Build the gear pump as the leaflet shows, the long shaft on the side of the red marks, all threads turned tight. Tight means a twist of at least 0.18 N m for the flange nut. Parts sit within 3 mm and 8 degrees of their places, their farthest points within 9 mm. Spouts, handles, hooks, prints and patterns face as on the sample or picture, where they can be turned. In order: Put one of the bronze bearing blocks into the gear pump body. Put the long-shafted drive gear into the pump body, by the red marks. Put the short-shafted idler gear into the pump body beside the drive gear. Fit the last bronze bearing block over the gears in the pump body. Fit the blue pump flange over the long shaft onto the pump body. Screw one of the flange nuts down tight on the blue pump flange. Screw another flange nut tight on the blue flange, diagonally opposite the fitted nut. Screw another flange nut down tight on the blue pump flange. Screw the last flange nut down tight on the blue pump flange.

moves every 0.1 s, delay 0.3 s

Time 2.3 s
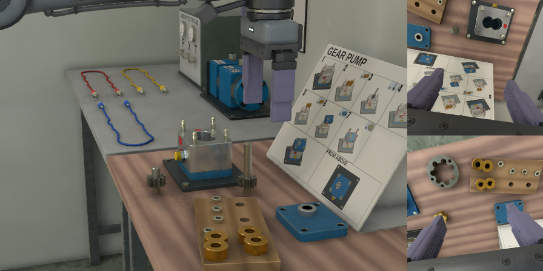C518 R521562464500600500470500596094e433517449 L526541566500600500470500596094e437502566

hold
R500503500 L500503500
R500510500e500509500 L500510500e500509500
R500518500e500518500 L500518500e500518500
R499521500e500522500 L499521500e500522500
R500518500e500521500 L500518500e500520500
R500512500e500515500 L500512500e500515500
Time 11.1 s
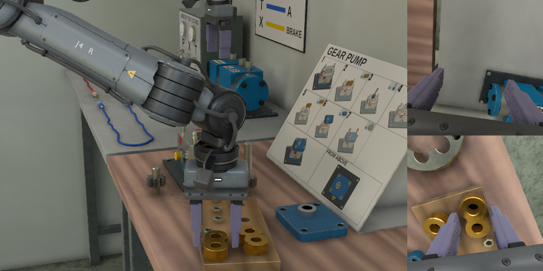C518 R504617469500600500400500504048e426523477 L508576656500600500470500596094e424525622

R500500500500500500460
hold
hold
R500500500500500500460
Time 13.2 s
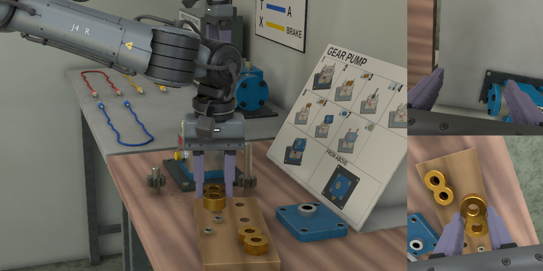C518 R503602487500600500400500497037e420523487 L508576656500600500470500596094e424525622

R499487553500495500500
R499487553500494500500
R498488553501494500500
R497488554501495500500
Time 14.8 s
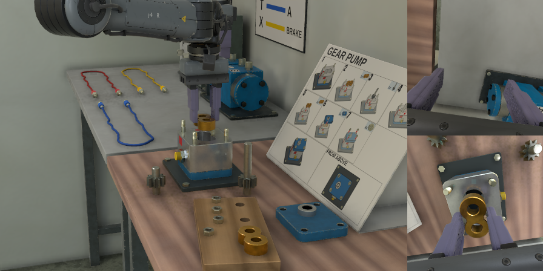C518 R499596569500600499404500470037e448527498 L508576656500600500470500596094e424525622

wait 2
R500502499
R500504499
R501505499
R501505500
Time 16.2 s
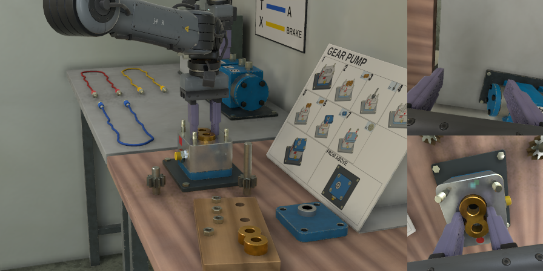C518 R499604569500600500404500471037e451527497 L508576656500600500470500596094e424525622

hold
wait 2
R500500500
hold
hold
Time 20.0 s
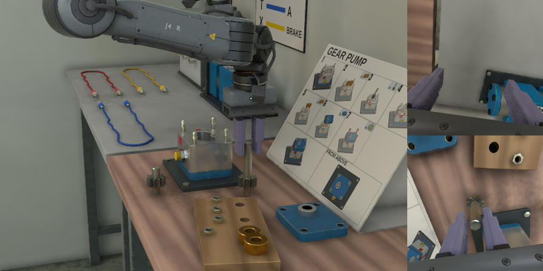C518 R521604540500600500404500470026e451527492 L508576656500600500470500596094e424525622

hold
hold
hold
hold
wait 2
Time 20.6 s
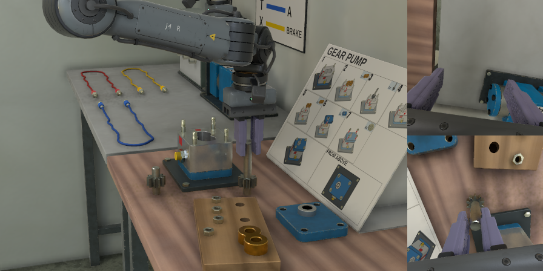C518 R521604540500600500404500471015e451527492 L508576656500600500470500596094e424525622

hold
R500495500
R500487500
R500475501
R499465502
R496458507500499500500
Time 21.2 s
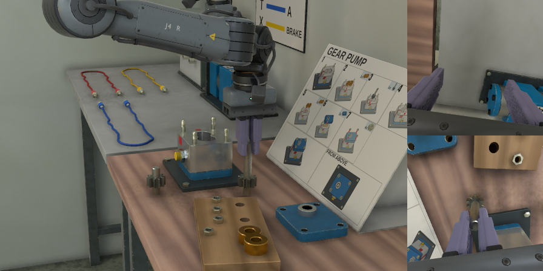C518 R521604540500600500404500470015e451527492 L508576656500600500470500596094e424525622

R492455511500497500500
R488457517500496500500
R485462522500496500500
R481470528500496500500
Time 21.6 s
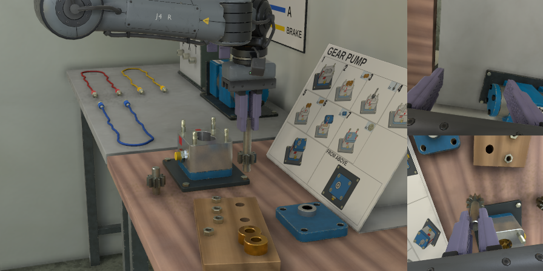C518 R520589541500600500405500470015e444527498 L508576656500600500470500596094e424525622

R478480532500496500500
R476490536500496500500
R474497538500496501500
R476503534500496501500
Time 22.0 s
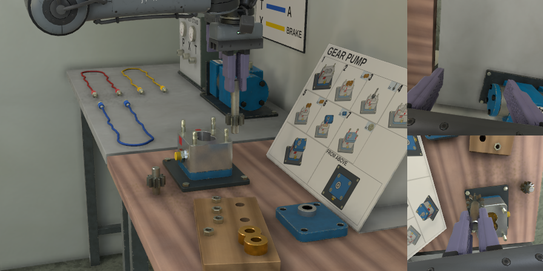C518 R513573550500600500407500464015e438526509 L508576656500600500470500596094e424525622

R481508529500497500500
R487516520500498500500
R492521512
R496519505501499500500
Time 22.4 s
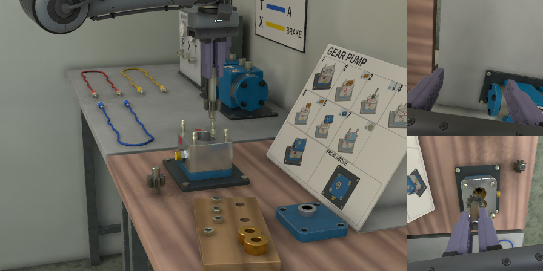C518 R502571566500600500409500458015e437526510 L508576656500600500470500596094e424525622

R499513501
R500507500500500500500
hold
hold
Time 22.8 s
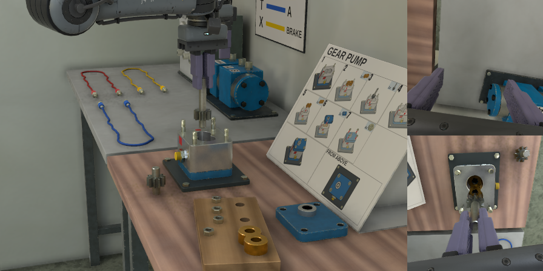C518 R498579572500600500410500456015e442527507 L508576656500600500470500596094e424525622

hold
R500504500
R500510500
R500513500
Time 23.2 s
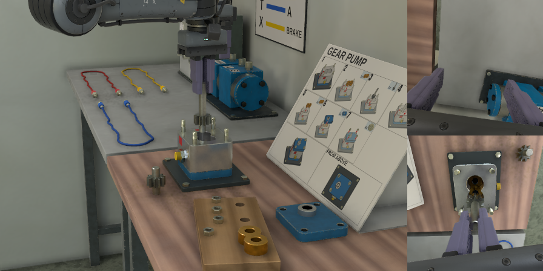C518 R498581572500600500410500456015e443527506 L508576656500600500470500596094e424525622

R500513500
R500512501
R500511500
R500510500
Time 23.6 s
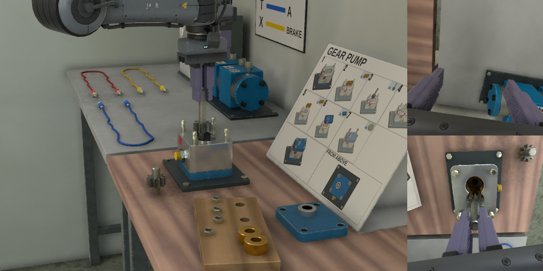C518 R498586572500600500410500456015e445527504 L508576656500600500470500596094e424525622

R500511500
R501511500
R501511500
R500509500
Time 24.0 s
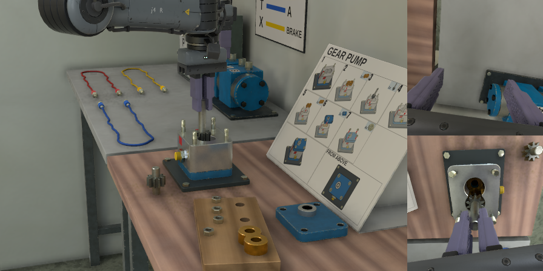C518 R498591573500600500410500456015e448527502 L508576656500600500470500596094e424525622

R500508500
R500504500
R500501500
hold
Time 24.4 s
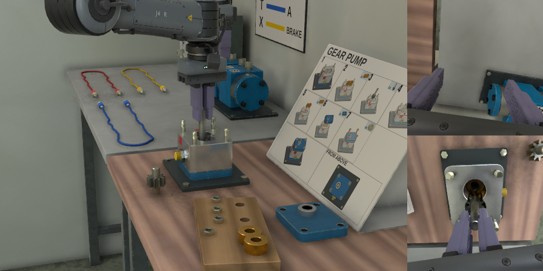C518 R498596573500600500410500456015e451527500 L508576656500600500470500596094e424525622

hold
R500500499500500500511
hold
hold
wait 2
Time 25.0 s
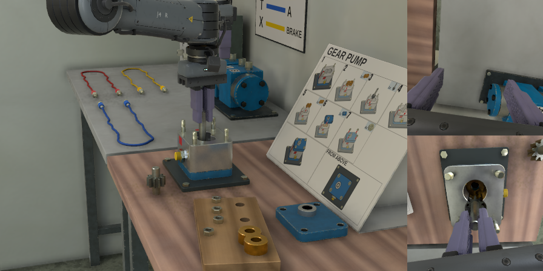C518 R498597573500600500410500456015e451527500 L508576656500600500470500596094e424525622

hold
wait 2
R500494501
R500488501
R499480499500501500500
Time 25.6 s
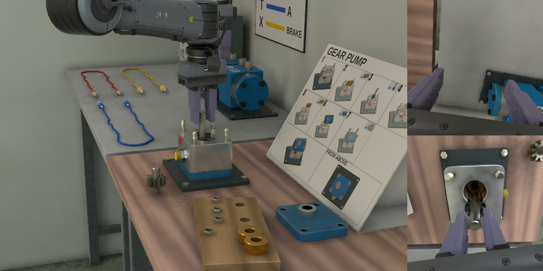C518 R498597572500600500410500456026e451527500 L508576656500600500470500596094e424525622

R497475495500501500504
R491480489500502500500
R486489482500504500500
R480499473499506500500
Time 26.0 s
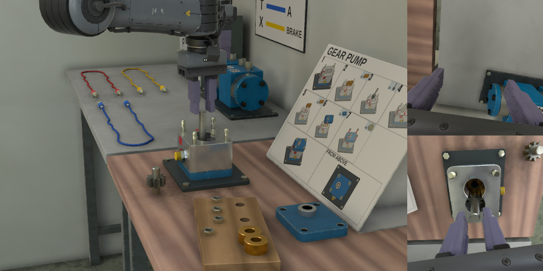C518 R498590572500600500410500457026e448527501 L508576656500600500470500596094e424525622

R476508466499508500500
R473515463500509500500
R473519463500509500500
R475523465500509500500
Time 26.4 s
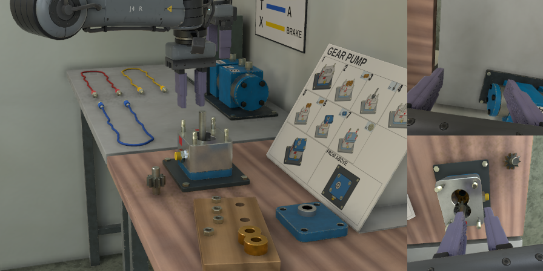C518 R491587563500600500407500464030e438527496 L508576656500600500470500596094e425525622

R477526469500508500500
R482527476500506500500
R488527484500504501500
R495521492
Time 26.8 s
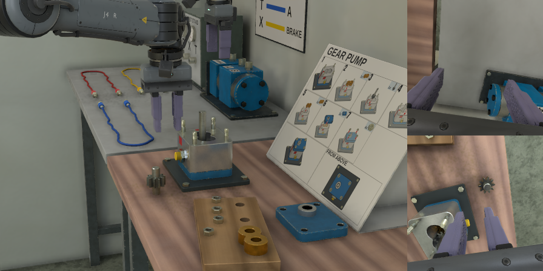C518 R479596547501600500403500477030e432524477 L508576656500600500470500596094e425525622

R498514497500501500500
R500507499
R500502500
R500500501
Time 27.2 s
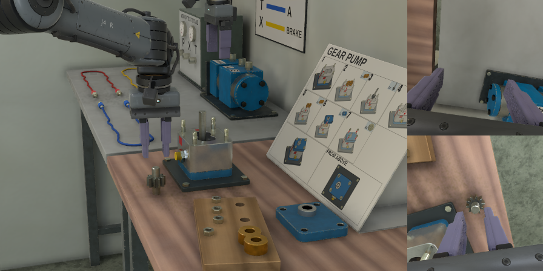C518 R475606540500600500402500482030e435521467 L508576656500600500470500596094e424525622

hold
R500501500500500500496
R500504500
R500507500
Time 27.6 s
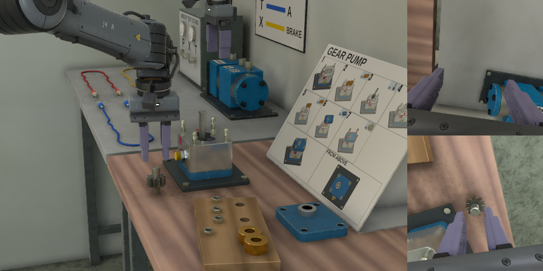C518 R474608541500600500402500483030e436521467 L508576656500600500470500596094e424525622

R500510500
R500511500e502501502
R500510500
R499508501
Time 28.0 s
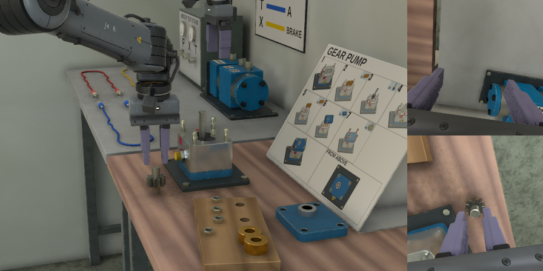C518 R474610541500600500402500483026e438521467 L508576656500600500470500596094e424525622

R501504500
hold
R500500500
R499500500500499500474
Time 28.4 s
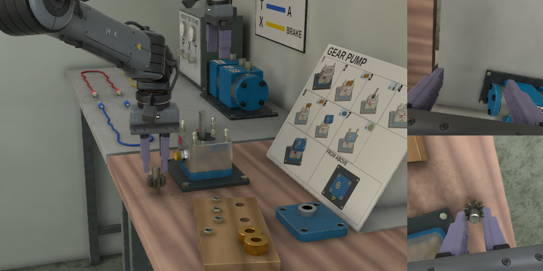C518 R474614541500600500402500483026e439522468 L508576656500600500470500596094e424525622

R500500500
hold
hold
hold
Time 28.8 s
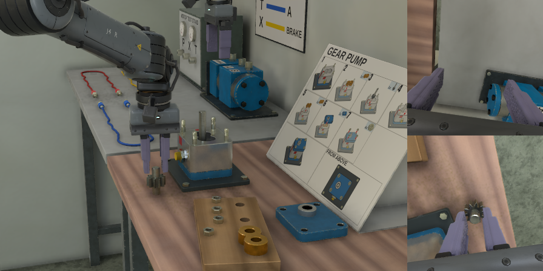C518 R474614541500600500402500482025e439522467 L508576656500600500470500596094e424525622

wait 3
R500494500
R500486500
R500474501
R502463503
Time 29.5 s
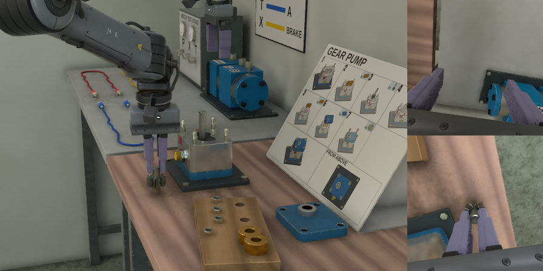C518 R475614541500600500402500482014e439522467 L508576656500600500470500596094e424525622

R507457507500499500500
R512455512500498500500
R518456517500497500500
R522460521500496500500
